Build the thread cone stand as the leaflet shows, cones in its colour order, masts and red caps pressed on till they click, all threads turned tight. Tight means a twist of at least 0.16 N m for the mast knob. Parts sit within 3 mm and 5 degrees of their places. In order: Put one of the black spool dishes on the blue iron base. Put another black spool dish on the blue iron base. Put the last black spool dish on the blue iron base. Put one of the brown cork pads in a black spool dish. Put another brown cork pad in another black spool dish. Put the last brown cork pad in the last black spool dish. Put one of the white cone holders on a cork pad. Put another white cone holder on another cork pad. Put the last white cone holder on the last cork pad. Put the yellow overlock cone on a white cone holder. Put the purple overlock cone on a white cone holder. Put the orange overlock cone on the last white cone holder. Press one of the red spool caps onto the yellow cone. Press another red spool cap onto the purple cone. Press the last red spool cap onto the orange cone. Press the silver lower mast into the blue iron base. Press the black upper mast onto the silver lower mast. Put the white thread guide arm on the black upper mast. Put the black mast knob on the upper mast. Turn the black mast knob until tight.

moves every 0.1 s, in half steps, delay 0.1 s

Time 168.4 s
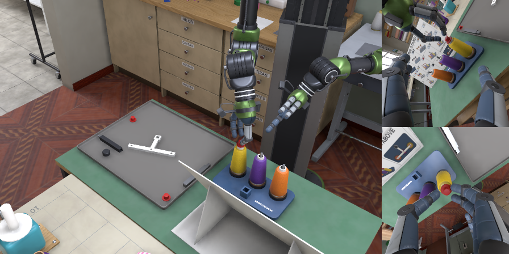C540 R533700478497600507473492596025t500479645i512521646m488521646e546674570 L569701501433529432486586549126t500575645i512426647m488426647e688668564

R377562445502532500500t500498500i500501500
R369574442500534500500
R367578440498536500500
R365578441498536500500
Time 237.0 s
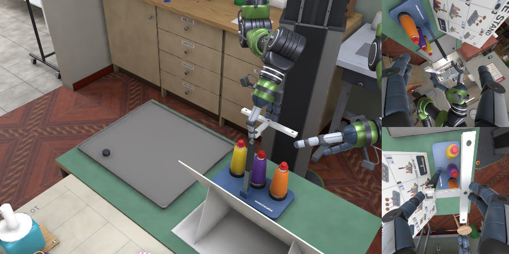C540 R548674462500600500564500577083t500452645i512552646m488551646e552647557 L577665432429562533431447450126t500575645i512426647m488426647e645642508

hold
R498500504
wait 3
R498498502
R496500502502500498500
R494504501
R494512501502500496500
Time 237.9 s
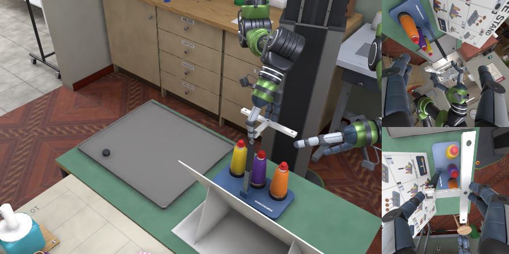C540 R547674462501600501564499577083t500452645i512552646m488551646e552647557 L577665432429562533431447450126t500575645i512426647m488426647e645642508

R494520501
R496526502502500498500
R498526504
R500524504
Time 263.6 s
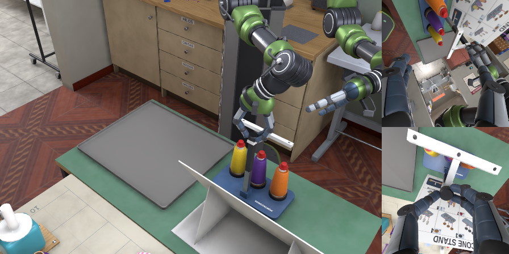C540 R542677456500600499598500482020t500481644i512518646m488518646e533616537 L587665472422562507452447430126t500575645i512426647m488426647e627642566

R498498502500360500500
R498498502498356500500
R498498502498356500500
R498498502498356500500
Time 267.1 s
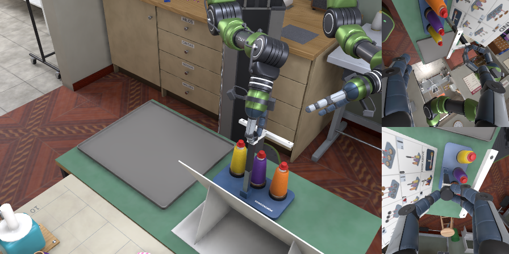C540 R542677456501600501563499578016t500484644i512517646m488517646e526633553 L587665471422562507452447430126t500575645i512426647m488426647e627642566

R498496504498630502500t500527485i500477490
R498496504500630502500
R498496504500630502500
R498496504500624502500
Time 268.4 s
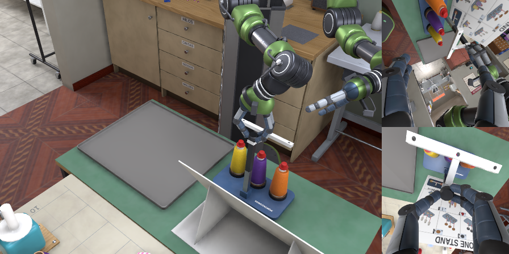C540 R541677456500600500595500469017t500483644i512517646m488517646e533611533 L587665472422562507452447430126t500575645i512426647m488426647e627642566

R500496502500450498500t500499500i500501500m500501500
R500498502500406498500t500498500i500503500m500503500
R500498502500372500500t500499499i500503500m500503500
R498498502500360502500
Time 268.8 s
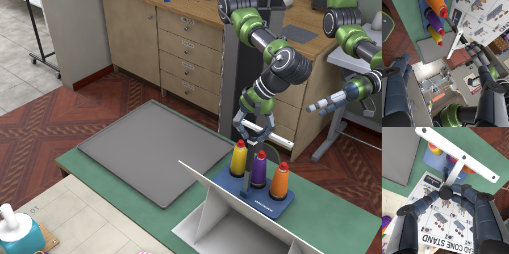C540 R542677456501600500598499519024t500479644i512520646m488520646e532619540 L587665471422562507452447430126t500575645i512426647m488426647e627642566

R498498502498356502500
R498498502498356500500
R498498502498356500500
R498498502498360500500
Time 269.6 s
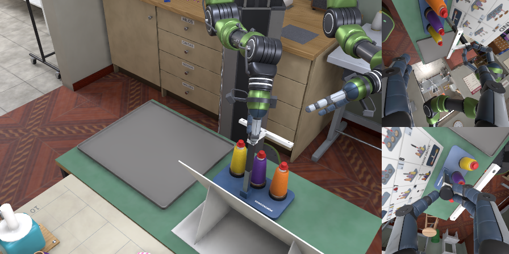C540 R542677455499600500502500600024t500480644i512521646m488521646e522636556 L587665472422562507452447430126t500575645i512426647m488426647e627642566

hold
hold
hold
hold
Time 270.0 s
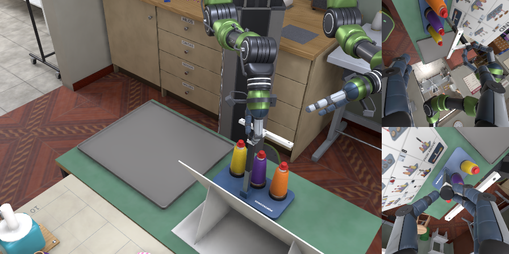C540 R542677455500600500497500600024t500480644i512521646m488521646e522636557 L587665472422562507452447430126t500575645i512426647m488426647e627642566

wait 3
Rt500501502i500496501m500496501
hold
Rt500502501i500496500m500496500
Rt500505500i500500499m500500499
Rt500502499i500497499m500497499
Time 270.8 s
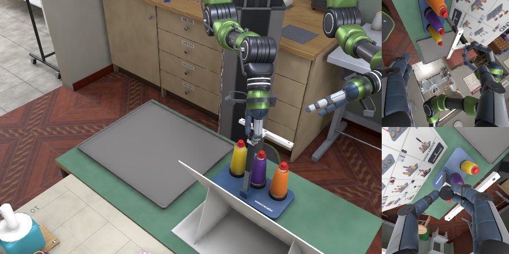C540 R542677456500600500497500600021t500482646i512520647m488519647e522636557 L587665472422562507452447430126t500575645i512426647m488426647e627642566

Rt500513495i500488496m500488496
Rt500523489i500478492m500478492
Rt500529484i500474489m500474489
R500498504498504500500i500476489
R500496502498524500500
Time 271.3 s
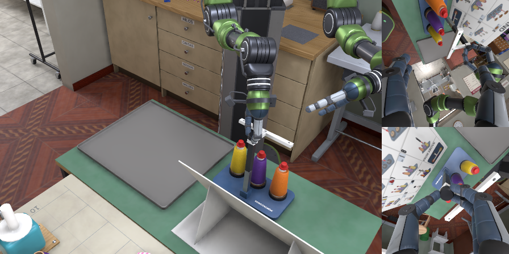C540 R542677456500600500497500600016t500484644i512517646m488517646e522636557 L587665472422562507452447430126t500575645i512426647m488426647e627642566

R500496504500552500500
R498496504500584500500
R498496504500608500500
R498496504498622502500
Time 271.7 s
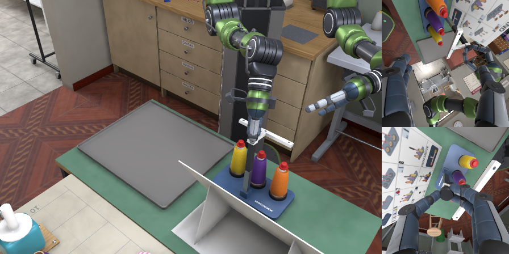C540 R542677456501600501535499594016t500483644i512517646m488517646e525634555 L587665471422562507452447430126t500575645i512426647m488426647e627642566

R498496504498628502500
R498496504498630502500
R498496504500632502500
R498496504500632502500
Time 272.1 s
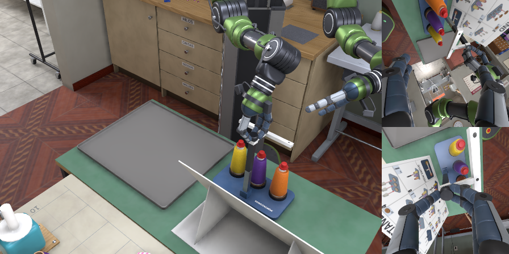C540 R542677456501600500592499539016t500484644i512517646m488517646e530627547 L587665472422562507452447430126t500575645i512426647m488426647e627642566

R498496504500628502500
R498496504500614502500
R498496504500594502500
R498496504502562502500
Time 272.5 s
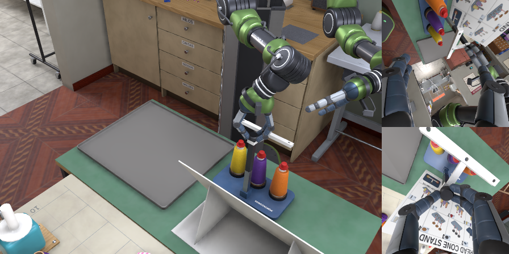C540 R542677456500600499599500483016t500483644i512517646m488517646e533615536 L587665472422562507452447430126t500575645i512426647m488426647e627642566

hold
hold
hold
hold
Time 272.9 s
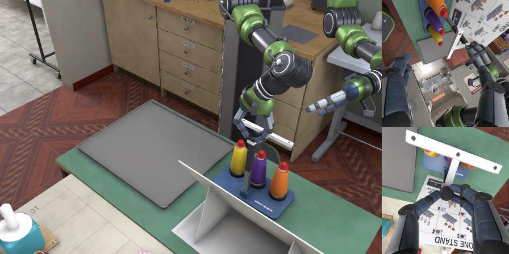C540 R542677456500600500595500469016t500483644i512517646m488517646e533611534 L587665472422562507452447430126t500575645i512426647m488426647e627642566

hold
R500496504500500500500
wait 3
Rt500526486i500478491m500477490
R498496502500496500500t500513494i500489496m500488496
R498496502500488500500t500499500i500500501m500500501
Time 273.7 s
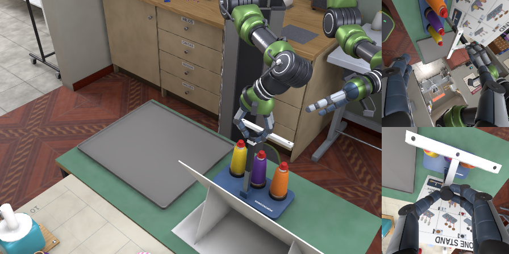C540 R542677456500600500595500469016t500483644i512517646m488517646e533611534 L587665472422562507452447430126t500575645i512426647m488426647e627642566

R500498502500450500500t500499500i500502500m500502500
R500498502500408500500t500498500i500503500m500503500
R500498502500374500500t500498499i500503499m500504499
R498498502500360500500
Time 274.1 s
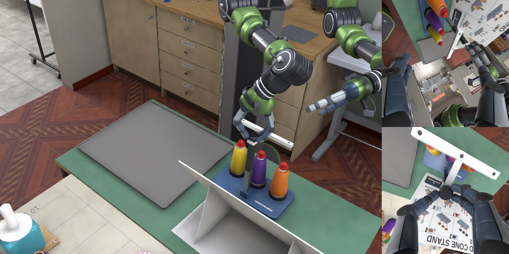C540 R542677456501600500600499509024t500479645i512520646m488519646e532619540 L587665472422562507452447430126t500575645i512426647m488426647e627642566

R498498502500356500500i500502500m500502500
R498498502498356502500
R498498502498356500500
R498498502496360500500
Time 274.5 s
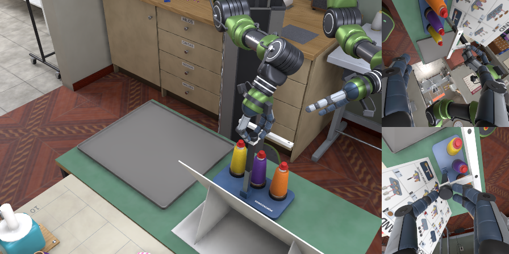C540 R542677456500600501569499572026t500478644i512521646m488521646e527631551 L587665472422562507452447430126t500575645i512426647m488426647e627642566

R498498502498372500500t500500501m500501500
R498498500496394500500
R498498500498430498500t500499501i500501500
R498498500498464498500
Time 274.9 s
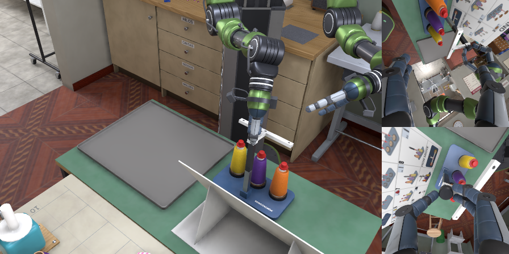C540 R542677455499600500502500600027t500478645i512522646m488522646e523636556 L587665472422562507452447430126t500575645i512426647m488426647e627642566

Rt500499500
Rt500499500
hold
R498500504500500500500
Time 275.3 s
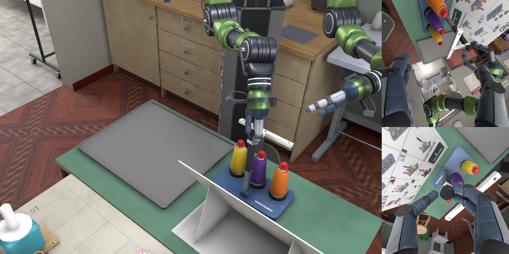C540 R542677455500600500497500600028t500477645i512522646m488522646e522636557 L587665472422562507452447430126t500575645i512426647m488426647e627642566

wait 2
Rt500504500i500496500m500495500
hold
Ri500496500
Rt500504500i500495500m500495500
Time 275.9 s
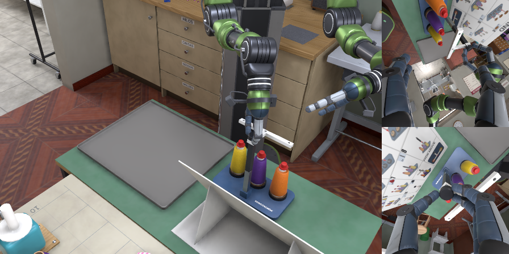C540 R542677456500600500496500600021t500481646i512519647m488518647e522636557 L587665472422562507452447430126t500575645i512426647m488426647e627642566

Rt500500501i500499500m500499500
Rt500511496i500491497m500491497
Rt500522489i500483493m500483493
Rt500529483i500477489m500476489
R498496502500512500500t500527485
R498496502500534500500t500527486i500477490m500476489
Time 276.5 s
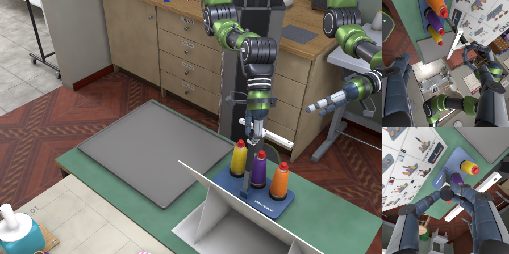C540 R542677456500600500498500600016t500484644i512517646m488517646e522636557 L587665471422562507452447430126t500575645i512426647m488426647e627642566

R498496504500566500500
R496496504500594500500
R496496504498616500500
R496496504498626502500
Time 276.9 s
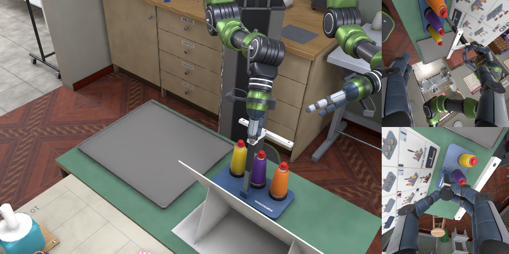C540 R542677456501600501541499591016t500484644i512517646m488517646e525634554 L587665471422562507452447430126t500575645i512426647m488426647e627642566

R498496504498630502500
R498496504498630502500
R498496504500630502500
R498496504500630502500
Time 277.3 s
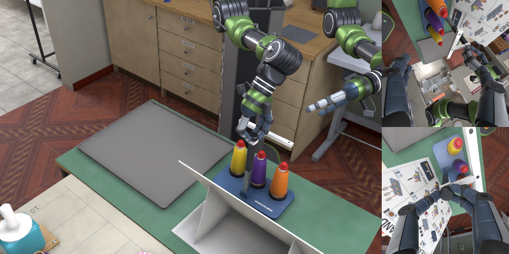C540 R542677456501600500595499532016t500484644i512517646m488517646e530626546 L587665472422562507452447430126t500575645i512426647m488426647e627642566

R499496506500622502500
R499494506500608502500
R499494506500582502500
hold
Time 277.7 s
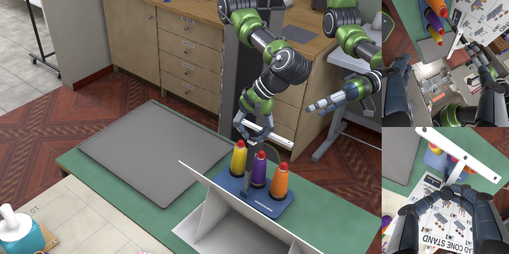C540 R542677456500600499597500474016t500484644i512517646m488517646e533614536 L587666471422562507452447430126t500575645i512426647m488426647e627642566

R498494504502522500500
hold
hold
hold
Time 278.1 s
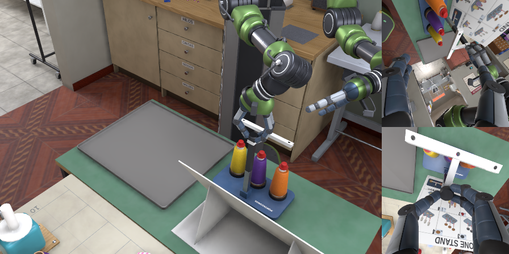C540 R541677456500600500595500469016t500484644i512517646m488517646e533611534 L587665472422562507452447430126t500575645i512426647m488426647e627642566

hold
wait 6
R498496504500498500500t500523489i500480492m500479491
R500496504500488500500t500510496i500491497m500491497
R500496502498450500500t500499500i500501500m500501500
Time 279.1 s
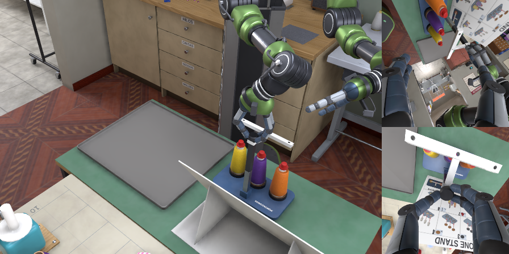C540 R542677456500600500595500470016t500483644i512517646m488517646e533611534 L587665471422562507452447430126t500575645i512426647m488426647e627642566

R500496502498408500500t500498500i500502500m500502500
R498496502498374502500t500498500i500503500m500504500
R498498502500360502500m500503500
R498498502498356502500
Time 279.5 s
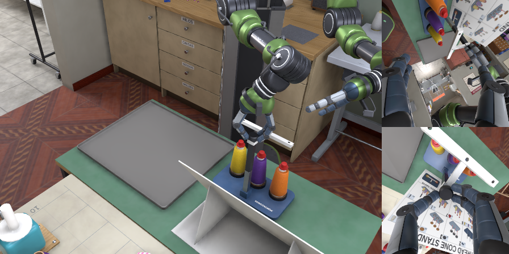C540 R542677456501600500598499519023t500479645i512520646m488519646e531623543 L587665472422562507452447430126t500575645i512426647m488426647e627642566

R498500502498356502500
R498498502498356500500t500501499
R498498502498360500500
R498498502498372500500
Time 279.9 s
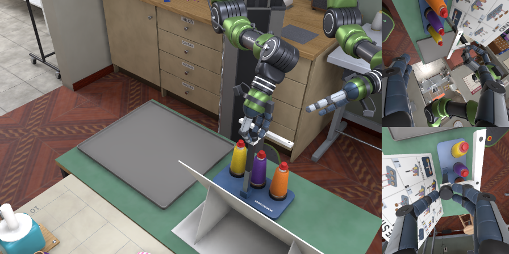C540 R542677456500600501545499590024t500480644i512521646m488520646e526633554 L587665472422562507452447430126t500575645i512426647m488426647e627642566

R498498502496394500500
R498498502498430500500
R498498502498464498500
hold
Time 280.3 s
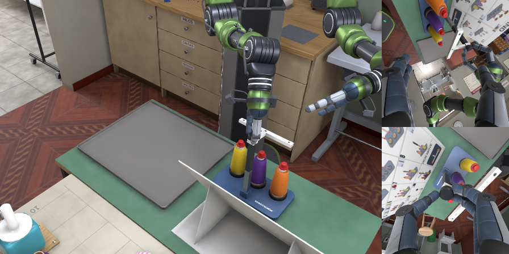C540 R542677456499600500498500600024t500480644i512521646m488520646e522636557 L587665472422562507452447430126t500575645i512426647m488426647e627642566

hold
R498498502500500500500
hold
hold
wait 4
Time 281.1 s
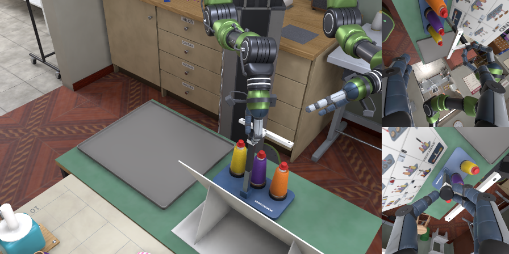C540 R542677456500600500497500600022t500480646i512519647m488519647e522636557 L587665472422562507452447430126t500575645i512426647m488426647e627642566

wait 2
Rt500501502i500496501m500496501
hold
Rt500502501m500496500
Rt500503499i500497499m500497499
R500500502t500515493i500488495m500488495
Rt500525487i500480491m500480491
R500498502500510500500t500528485i500477490m500476490
R498496502500532500500m500476490
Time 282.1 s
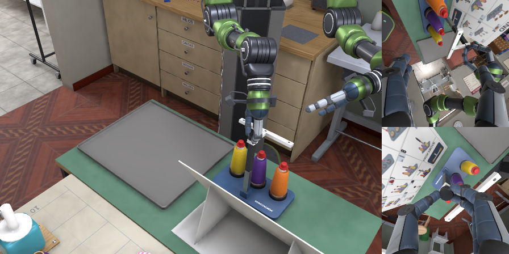C540 R542677456500600500499500600017t500483644i512517646m488517646e522636557 L587665471422562507452447430126t500575645i512426647m488426647e627642566

R498496502500562500500
R498496502500592500500
R498496502498612500500
R498496502498624502500
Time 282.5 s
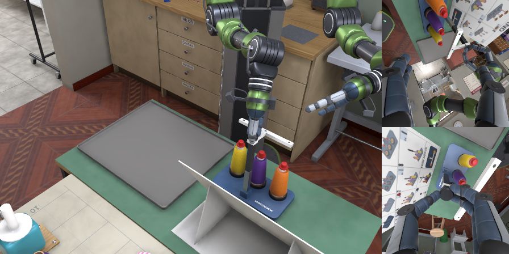C540 R542677456501600501548499588016t500483644i512517646m488517646e525634554 L587665472422562507452447430126t500575645i512426647m488426647e627642566

R498496502498628502500
R498496502498630502500
R498496504498632502500
R498496504500632502500
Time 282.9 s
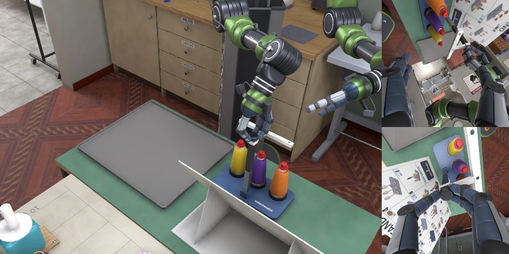C540 R542677456501600500591499542016t500483644i512517646m488517646e530626546 L587665472422562507452447430126t500575645i512426647m488426647e627642566

R498496504500624502500
R498496504500610502500
R498496504500584502500
R498496504502552502500
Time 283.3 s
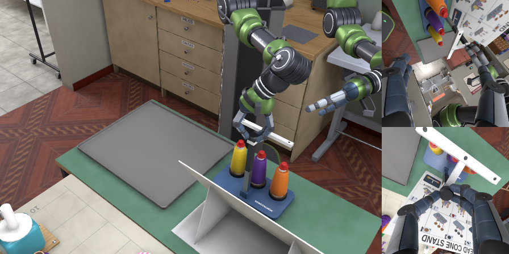C540 R542677456500600499597500475016t500483644i512517646m488516646e533614536 L587665472422562507452447430126t500575645i512426647m488426647e627642566

hold
hold
hold
hold
